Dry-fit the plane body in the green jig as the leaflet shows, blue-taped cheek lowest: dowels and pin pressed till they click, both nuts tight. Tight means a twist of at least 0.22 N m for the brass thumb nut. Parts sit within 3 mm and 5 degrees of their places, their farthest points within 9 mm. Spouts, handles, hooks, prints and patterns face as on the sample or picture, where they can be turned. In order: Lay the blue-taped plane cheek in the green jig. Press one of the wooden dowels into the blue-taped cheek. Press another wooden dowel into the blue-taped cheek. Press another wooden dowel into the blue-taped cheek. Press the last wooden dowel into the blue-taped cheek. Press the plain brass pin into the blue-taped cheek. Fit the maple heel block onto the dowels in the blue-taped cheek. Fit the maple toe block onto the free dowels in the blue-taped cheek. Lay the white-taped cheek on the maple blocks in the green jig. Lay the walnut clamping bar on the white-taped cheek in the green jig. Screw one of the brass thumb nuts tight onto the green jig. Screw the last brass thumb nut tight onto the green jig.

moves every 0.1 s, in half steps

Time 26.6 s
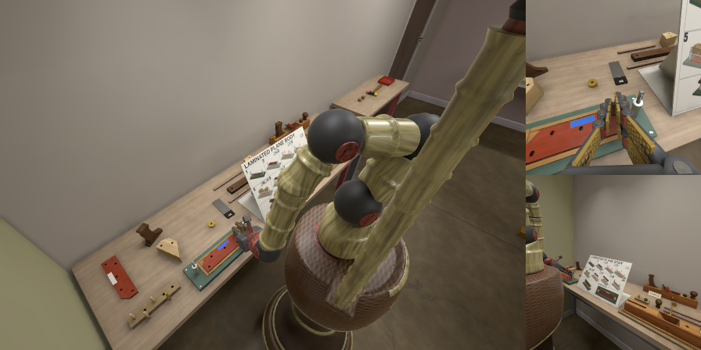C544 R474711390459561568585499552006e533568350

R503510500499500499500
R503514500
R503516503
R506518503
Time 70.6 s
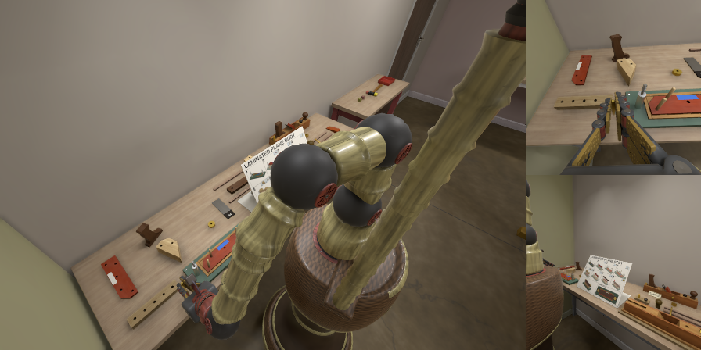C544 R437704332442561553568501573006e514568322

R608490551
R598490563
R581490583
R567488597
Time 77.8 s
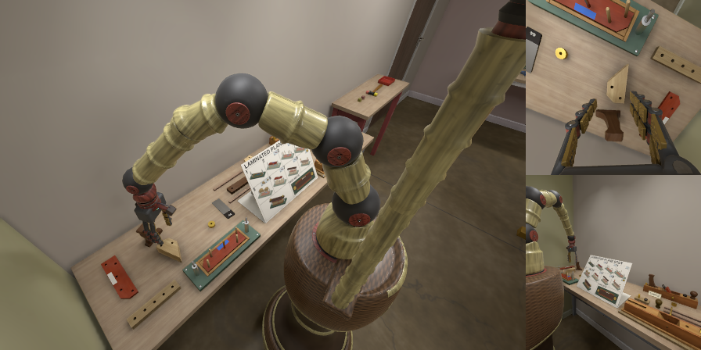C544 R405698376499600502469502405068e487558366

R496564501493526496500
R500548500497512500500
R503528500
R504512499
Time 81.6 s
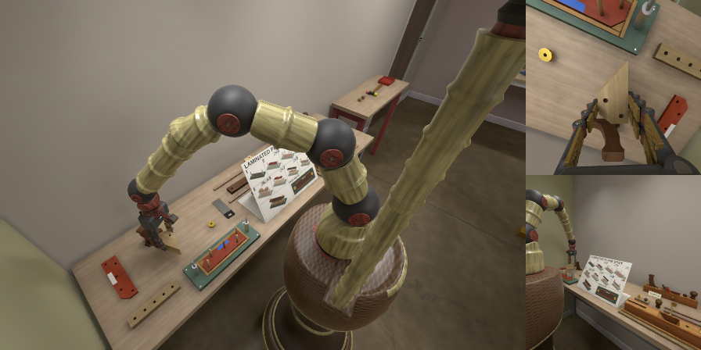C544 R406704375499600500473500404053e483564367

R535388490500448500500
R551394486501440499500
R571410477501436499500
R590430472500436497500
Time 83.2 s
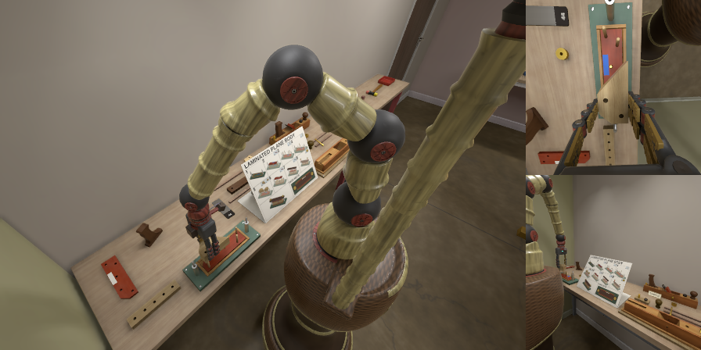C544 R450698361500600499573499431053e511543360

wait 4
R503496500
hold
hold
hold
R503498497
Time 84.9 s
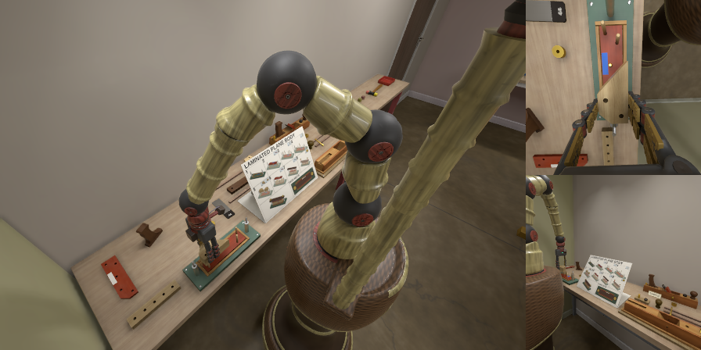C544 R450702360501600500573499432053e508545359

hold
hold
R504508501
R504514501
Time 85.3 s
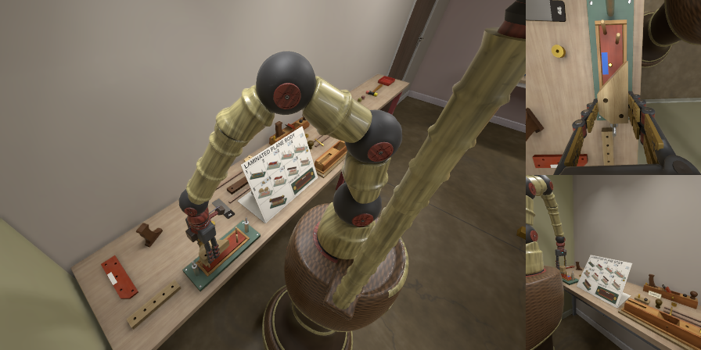C544 R450703360501600499573499432053e507545359

R504520501
R504526501
R504528501
R506528500501502501500
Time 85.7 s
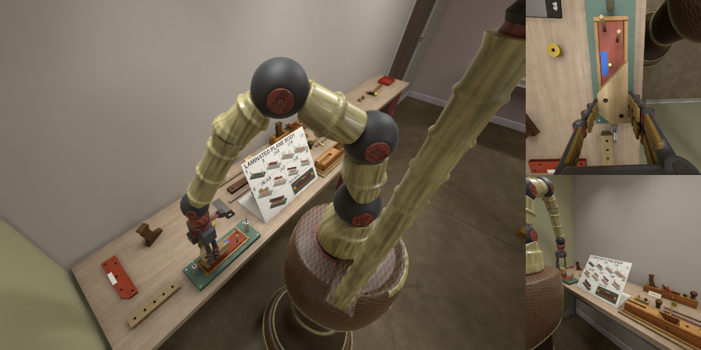C544 R450706360501600499573499432053e505548359

R506528500
R506528500
R506530500
R506528500
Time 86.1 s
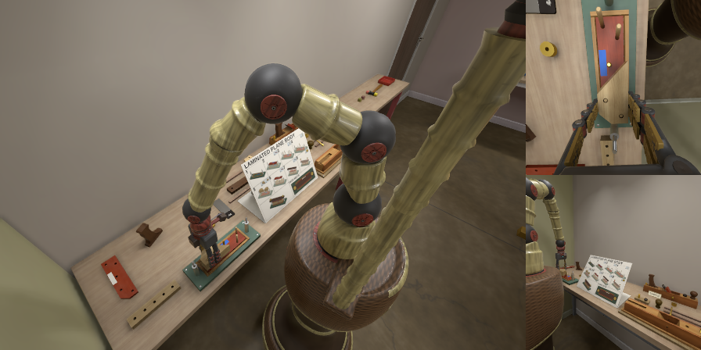C544 R450712360500600499573499431053e502551359

R504524501
R504518501
hold
hold
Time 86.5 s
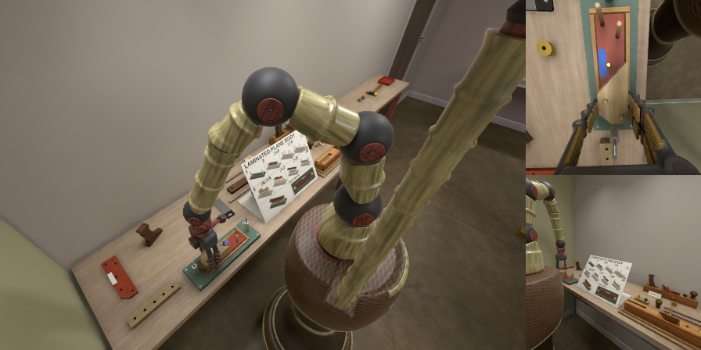C544 R450713360500600499573499431053e500552359

R506512500
R506514500
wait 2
R506508500
R504504501500502500512
R504502501
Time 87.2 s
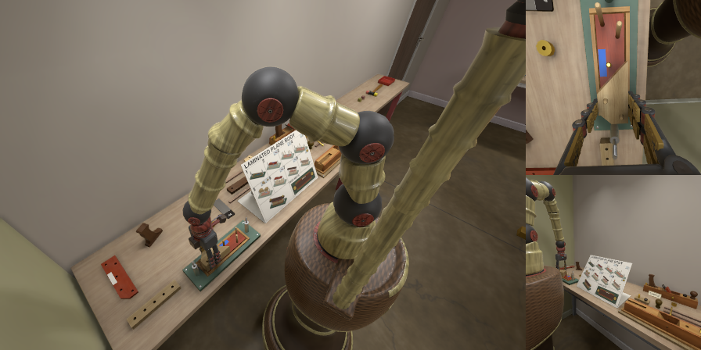C544 R450713360501600499572499431053e500552360

hold
hold
hold
hold
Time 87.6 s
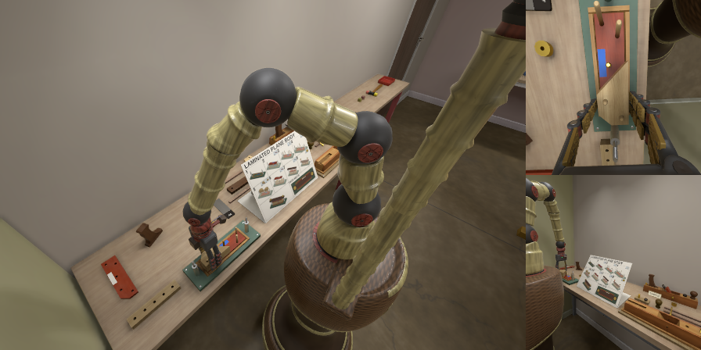C544 R450714360501600499572499431065e500552360

hold
hold
hold
R503490500
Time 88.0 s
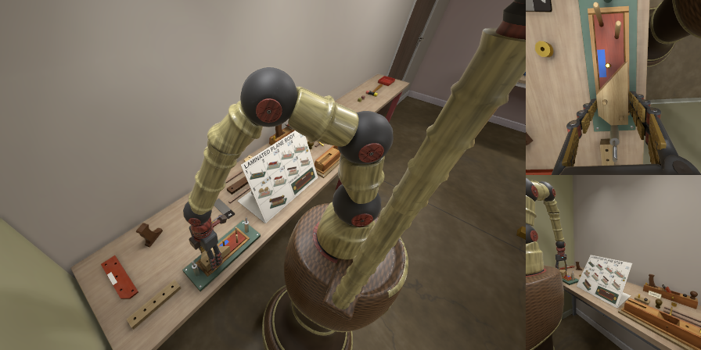C544 R450714360501600499572499431065e500552360

R503480500
R501460501
R503442506500500500503
R504422521
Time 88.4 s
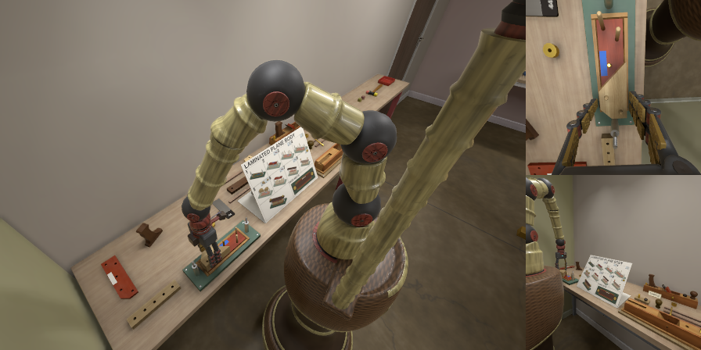C544 R449707360500600499572499431065e505548360

R507416541501498499500
R506422568
R509436590
R507450606500498500500
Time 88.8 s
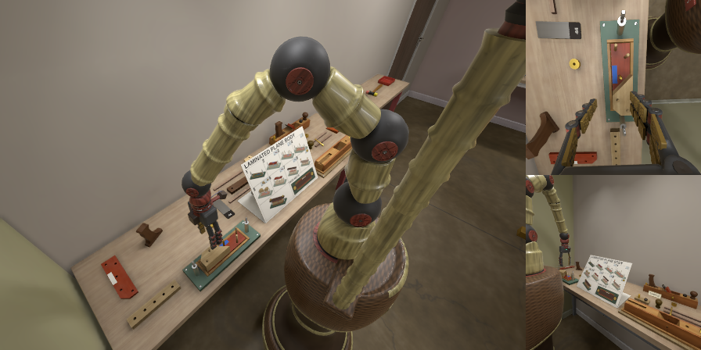C544 R451692372500600499573499431068e515540365

R507462612
R507470615501498499500
R510474615501496499500
R510480617503496500500
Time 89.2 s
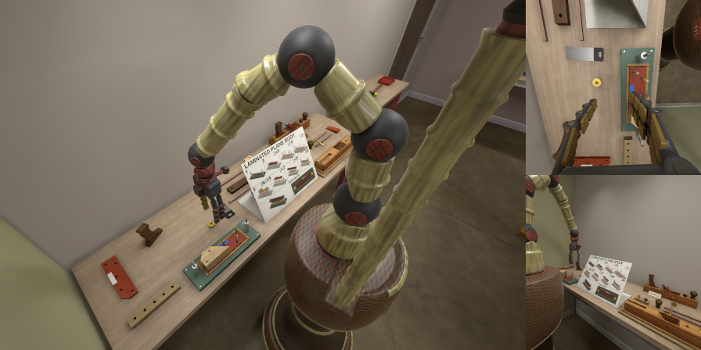C544 R451686395500600498574499433068e518538374

R510482617
R510484617503498500500
R510484617503496500500
R510484617503496500500
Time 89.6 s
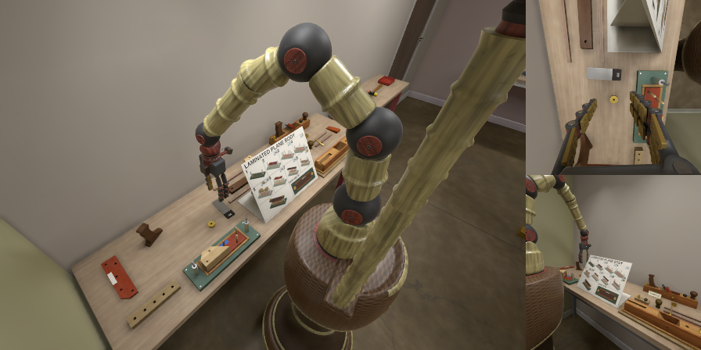C544 R452683418500600499576499435068e519539383

R510484617503496500500
R513484617
R516488617501496499500
R519488617
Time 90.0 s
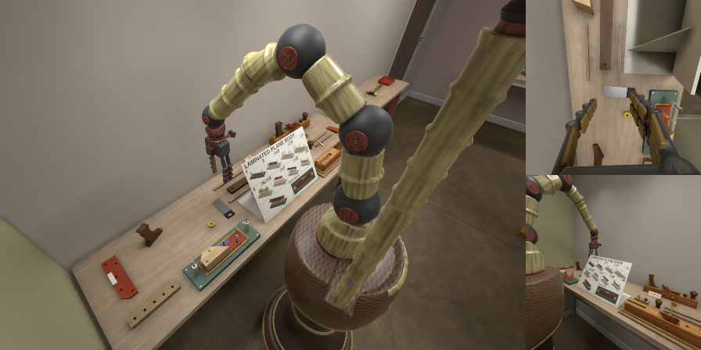C544 R454680442500600499577499437068e518542394

R521492615503496500500
R528494613
R533498612503496500500
R540502610
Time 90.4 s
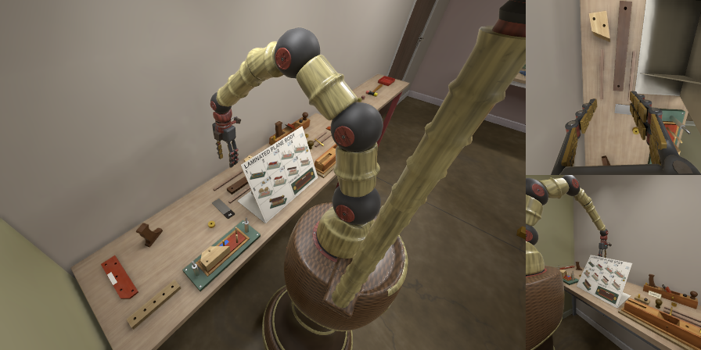C544 R458679462500600499579499438068e519547405

R544506606503496500500
R551512602
R558518597503498500500
R564526592503498500500
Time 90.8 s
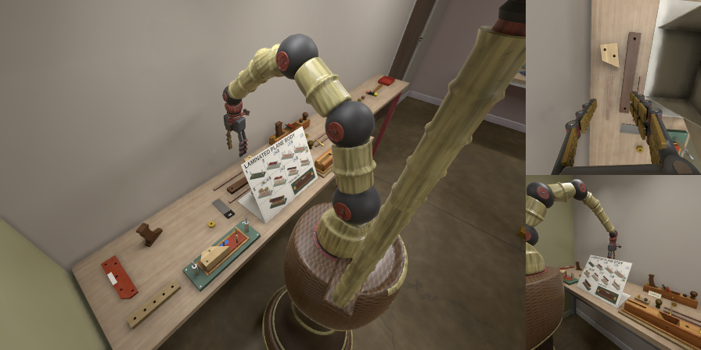C544 R467682484500600499580499440068e521552417

R567532586503496500500
R564546578
R557558571
R543572554
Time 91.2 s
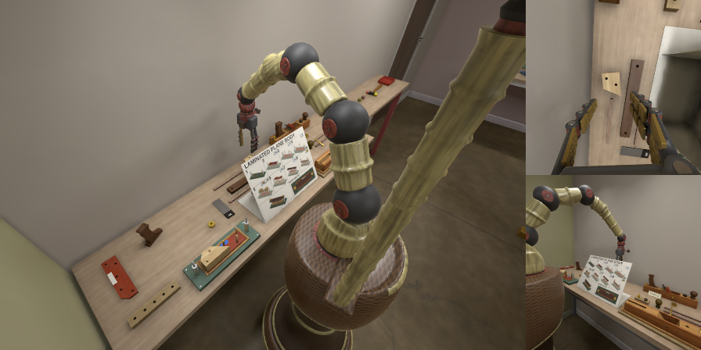C544 R481691504500600499581500442068e525561429

R528578534
R514570514501498499500
R506550503
R500528497
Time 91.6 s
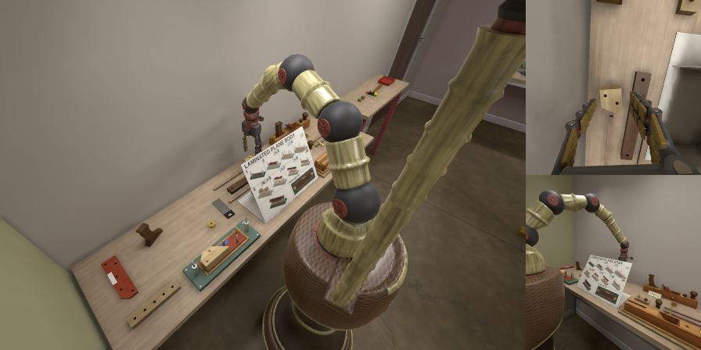C544 R485706509500600499582499443068e524570436

R501512496
hold
hold
R500498497
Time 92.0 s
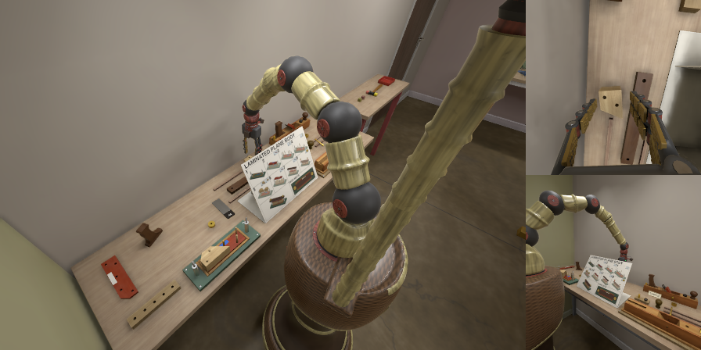C544 R485708509500600500582500443068e524571437

hold
hold
hold
R500494494
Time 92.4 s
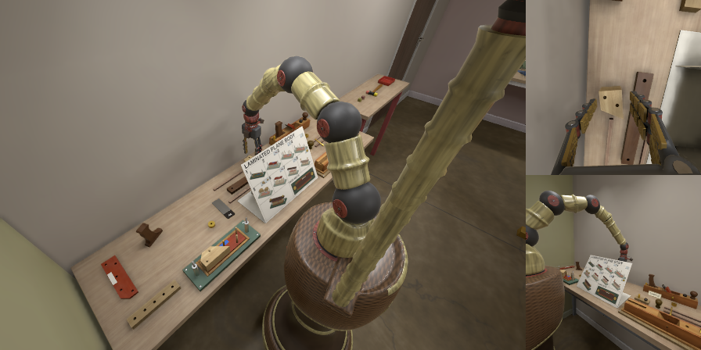C544 R485708509500600500582500443068e524571437

R499496493
hold
hold
hold
R499500496
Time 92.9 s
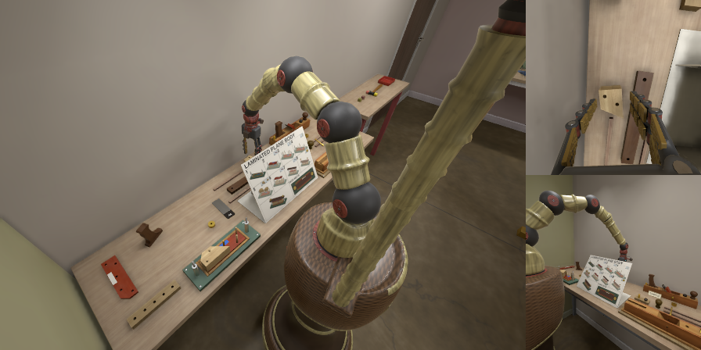C544 R485708509500600500582500443068e523571437

R497504494501498501500
R493514493
R489522494501496501500
R492532494
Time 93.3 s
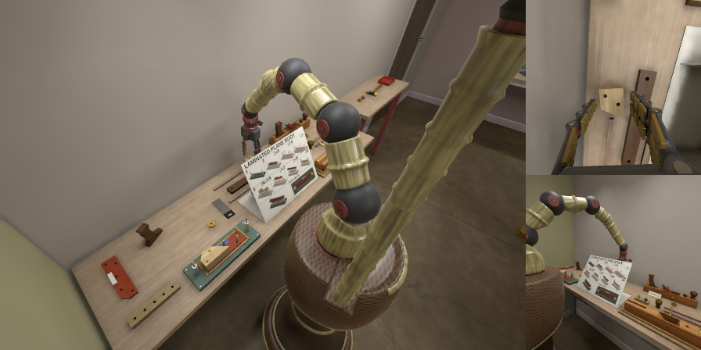C544 R483711508500600500583500444068e522573437

R494534497
R499534496
R500528497
R501516496
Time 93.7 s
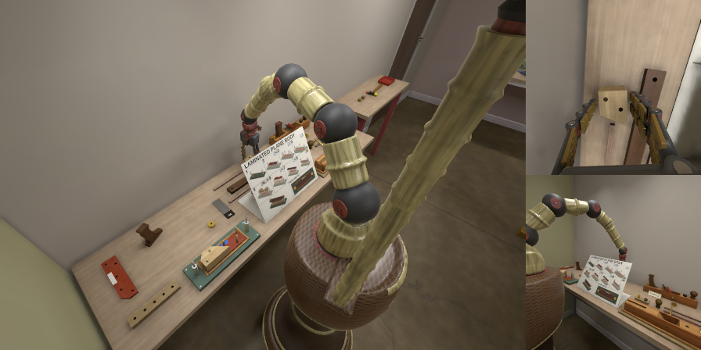C544 R483719508500600500583500444068e521578439

R501508496
R500502497
hold
R501496499
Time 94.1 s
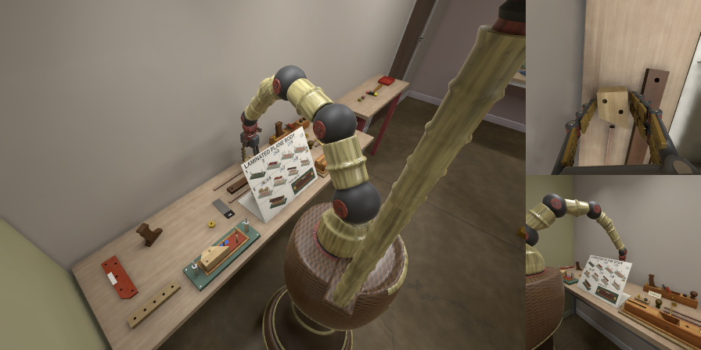C544 R483721508499600500583501444068e520579440

R501494499500500500476
hold
hold
hold
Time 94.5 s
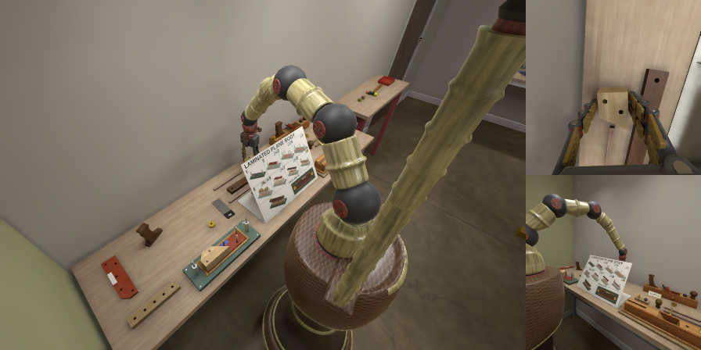C544 R483720508499600500583500444063e521579440

hold
hold
hold
hold
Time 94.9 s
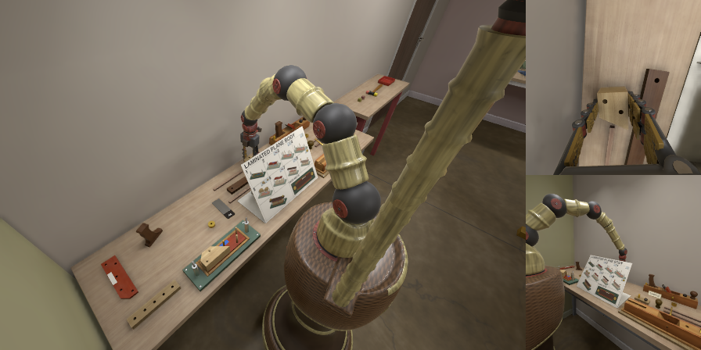C544 R483720508499600500583501444054e521579440

hold
hold
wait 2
R501488496
R500476494
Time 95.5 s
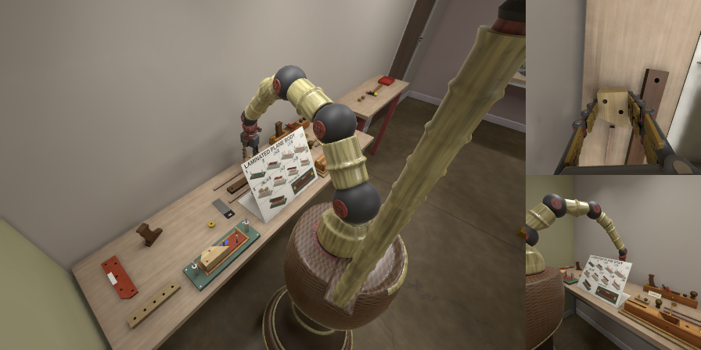C544 R483720508500600500583500444053e521578440

R497452492
R491430483
R484408473
R482398462
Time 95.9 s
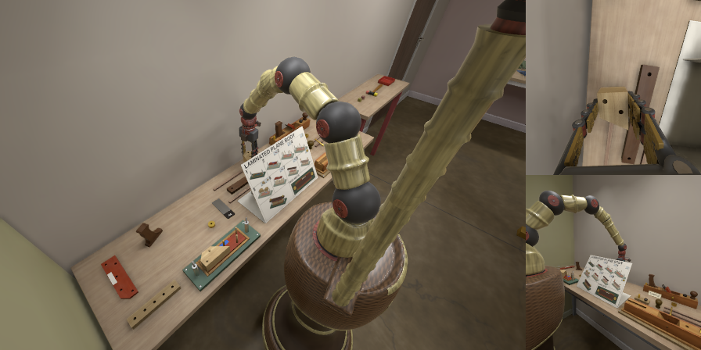C544 R481710506499600501583501444053e522570434

R477398452500502500500
R470402442497504500500
R466410432497504500500
R459418425499504499500
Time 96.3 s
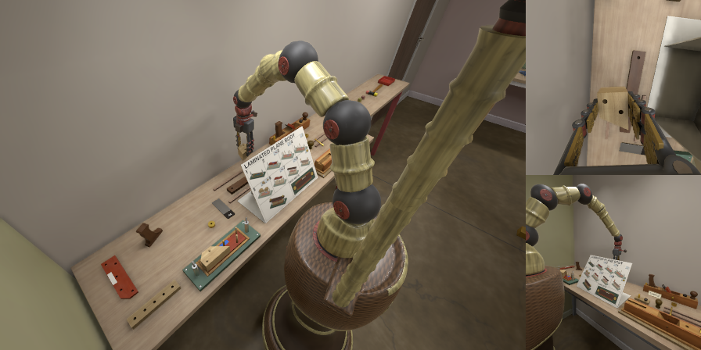C544 R476690496499600501582501443053e523556423

R456432417499506499500
R453444408499506501500
R453456400499504501500
R455464395497504500500
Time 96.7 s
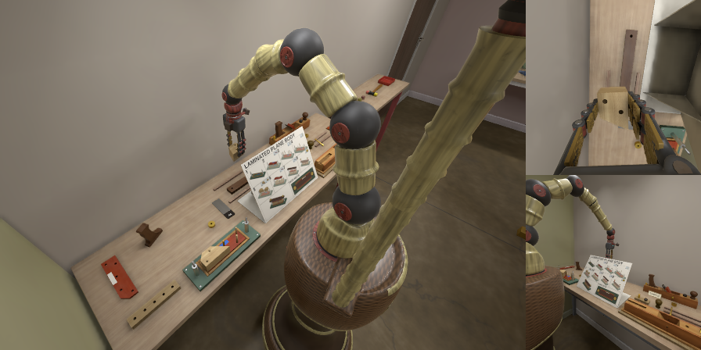C544 R467678479499600501580501440053e522546409

R460472393497504500500
R466480390497506500500
R474490387499506501500
R483498384
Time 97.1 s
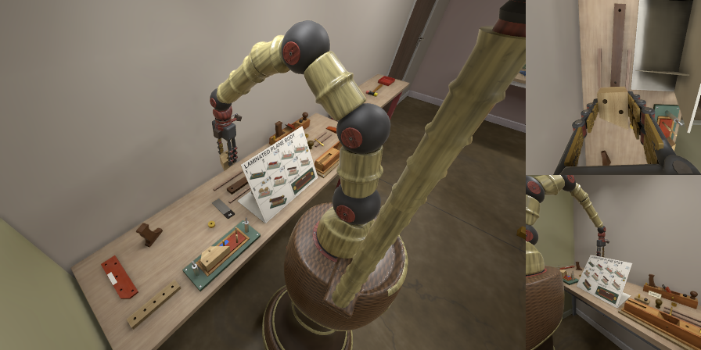C544 R459673455500600501577501437053e522541397

R493506383499504501500
R500510384497504500500
R505516387497506500500
R513524388
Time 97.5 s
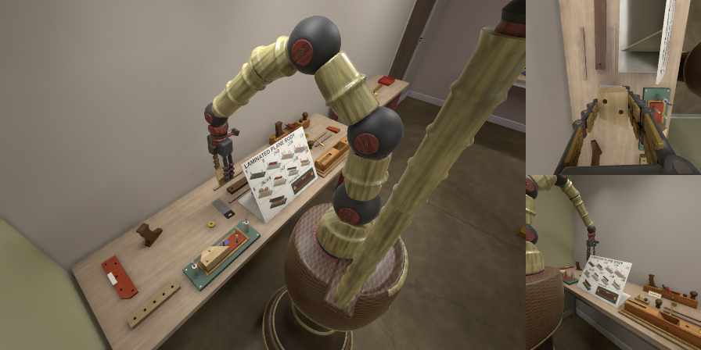C544 R458675431499600501575501434053e524537386

R518528391497504500500
R522530390497504500500
R522532392499504501500
R525536392499504501500
